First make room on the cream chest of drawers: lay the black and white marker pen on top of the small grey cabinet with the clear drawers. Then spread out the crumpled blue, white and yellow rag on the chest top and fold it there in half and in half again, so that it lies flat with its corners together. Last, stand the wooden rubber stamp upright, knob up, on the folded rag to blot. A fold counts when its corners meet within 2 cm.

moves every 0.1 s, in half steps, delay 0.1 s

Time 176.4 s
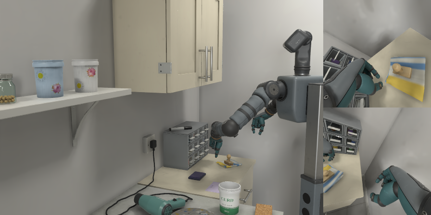C508 R643606738484598492454500589020t515523624i515571626m506543575r490540566l479539560e728566737 L581636721487599509469505405003t515466624i515440626m506456574r490460566l479461560e580575629

L511520508499508503500
hold
hold
hold
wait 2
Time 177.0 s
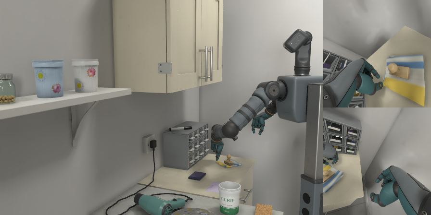C508 R643606738484598492454500589020t515523624i515571626m506543575r490540566l479539560e728566737 L582640723486599509464503407003t515466624i515440626m506456574r490460566l479461560e581578633

L501498497
hold
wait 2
L504512498
L505526496
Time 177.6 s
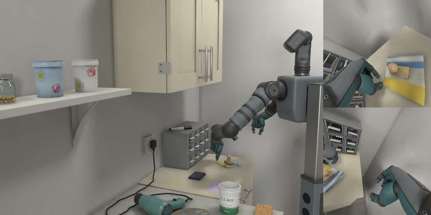C508 R643606738484598492454500589020t515523624i515571626m506543575r490540566l479539560e728566737 L582640723486599509464503407003t515466624i515440626m506456574r490460566l479461560e580578633

L505526497
L505520497
L504510498
L503508496
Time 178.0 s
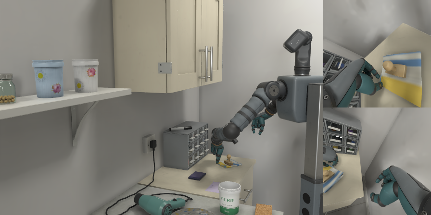C508 R643606738484598492454500589020t515523624i515571626m506543575r490540566l479539560e728566737 L582645723486599509464504407003t515466624i515440626m506456574r490460566l479461560e582580633

hold
hold
L503506496499506498500t501496500i501506500
L503506496499512498500
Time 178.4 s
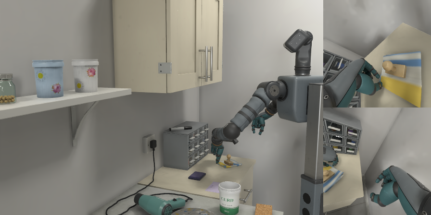C508 R643606738484598492454500589020t515523624i515571626m506543575r490540566l479539560e728566737 L582645723486599509464504407003t514466624i515440626m506456574r490460566l479461560e582580634

L503506496500514500500t501496500i501507499
L505506496500512500500t501496500i501507499
L505506496500508500500t501496500i501506499
Lt501496500
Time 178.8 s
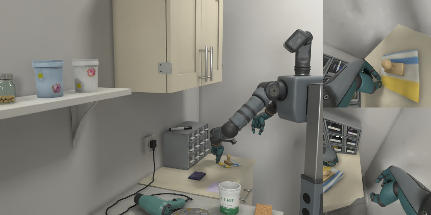C508 R643606738484598492454500589020t515523624i515571626m506543575r490540566l479539560e728566737 L582645723487599510456503410000t514462624i516446626m506456574r490460566l479461560e580578635

Lt501496500i501505498
Lt501495500
L503506496t501494500
Lt501495498
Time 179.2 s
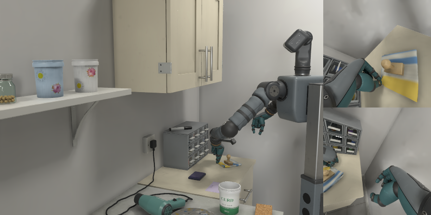C508 R643606738484598492454500589020t515523624i515571626m506543575r490540566l479539560e728566737 L582645723487599510455504411000t514460625i517450625m506456574r490460566l479461560e580578635

L503500496t502491496i501508497m500500497r500499498l500499498
L503496496t502490496i502510497r500500497l501500497
L504494498m500500497l501499497
Lm500500497r500500497l501499497
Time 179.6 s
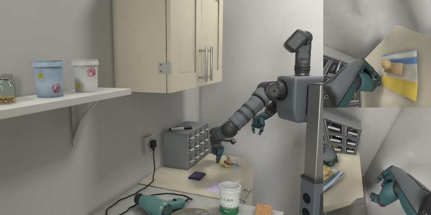C508 R643606738484598492454500589020t515523624i515571626m506543575r490540566l479539560e728566737 L582644723488599510455503411000t514458624i517449625m506456572r490460564l479461558e580578635

Li500510496m500500497r500500497
Lt502489496i500510496m500500497l500500498
Lm500500497r500500497l500500498
Lm500500497l500500498
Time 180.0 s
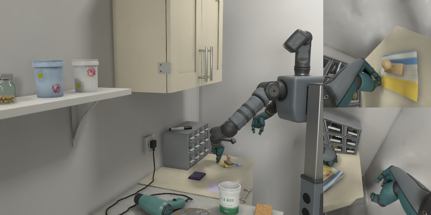C508 R643606738484598492454500589020t515523624i515571626m506543575r490540566l479539560e728566737 L582644723488599510455503411000t513459624i517450625m506456568r490460561l479460555e580578634

hold
L501484497t503493498i501505498m500500501r500500501l500500501
L500470496t502501500i499497500m500500505r500500502l500501504
L502466495t502507500i499490500m500500506r499499505l500501503
L502470495t502507500m500500506r499500504
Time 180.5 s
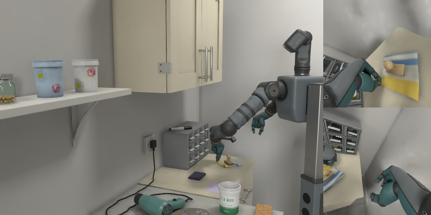C508 R643606738484598492454500589020t515523624i515571626m506543575r490540566l479539560e728566737 L582641722488599510455503411000t513459624i517449625m506456568r491460560l479460554e579576634

L501482497t501506500m500501503r500500504l500500502
L502494499m500500502r500500502
Lr500500502
Ll500500502
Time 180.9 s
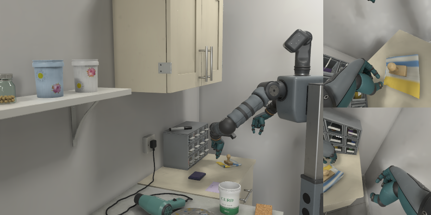C508 R643606738484598492454500589020t515523624i515571626m506543575r490540566l479539560e728566737 L582637722488599510455503411003t515466624i516440625m506457574r490460565l478461558e577574633

Lt500498500i500501500r500500501
L503504501498496501500t500495499i500503499l501500501
L504512503496490502500t500499500i500501500
L506518504495484503500t500497499i500503499
L506520504495482503500t500501501i500499501
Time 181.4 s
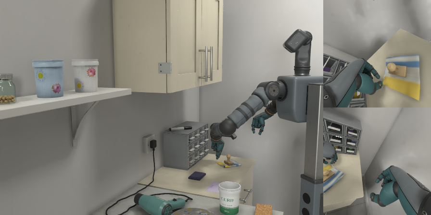C508 R643606738484598492454500589020t515523624i515571626m506543575r490540566l479539560e728566737 L582638722487599508458502409000t515464624i516442625m506456574r490460566l479461559e578575633

L506520504496484502500t500497499i500502499
L505520502496490502500t501493498i501505498m500500497r500500497l500500498
L504520500498496501500t500501500i500499500m500500501r500500501l500500501
L502518499m500500501r500500501l500500501
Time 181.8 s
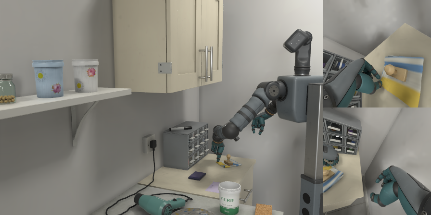C508 R643606738484598492454500589020t515523624i515571626m506543575r490540566l479539560e728566737 L583643723485599503468498405000t515461623i516444624m506456574r490460565l479461559e582580635

L502512499i499496502
Lt499505501
Lt500505501
Lt500506502
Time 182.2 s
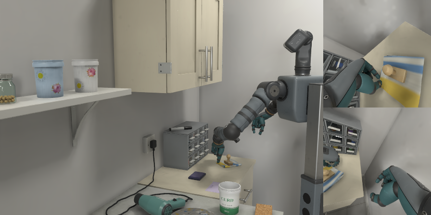C508 R644605738484598492454500589020t515523624i515571626m506543575r490540566l479539560e728566737 L583645724485599503469499405000t515462623i516441625m506456574r490460566l479461560e583581636

L499508494t500502501i500503500
L498508492t500499501i501505500
L497508490t500498501
L499508489t500498501i501506500
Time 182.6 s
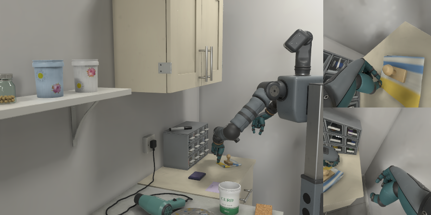C508 R644606738484598492454500589020t515523624i515571626m506543575r490540566l479539560e728566737 L583645723485599503469498405000t516461624i516444626m506456574r490460566l479461560e583581636

Lt499498501i500506499
L498508492t500498501i501506499
Lt500496500i501507498
Lt500496500
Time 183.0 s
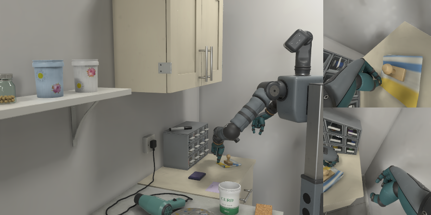C508 R644606738484598492454500589020t515523624i515571626m506543575r490540566l479539560e728566737 L583645723485599503469499405000t516457625i516447626m506456574r490460566l479461560e582581635

Li500503499
Lt500496498i501507498m500500499r500500499l500500499
Lt500491496i502513496m500500497r500500497l500500497
L500504496t501488495i503516494l501500497
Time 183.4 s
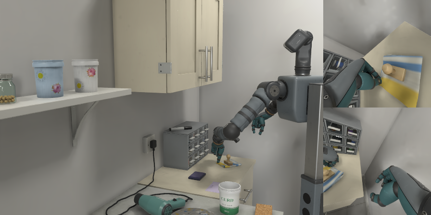C508 R644606738484598492454500589020t515523624i515571626m506543575r490540566l479539560e728566737 L583645723485599503469499405000t515457625i516446626m506456574r490460566l479461559e582581635

L500496496m500500497r500500497
Lt501489496m500500497r500500497l501499498
Lm500500497l500500498
Lm500500497r500500497l500500498
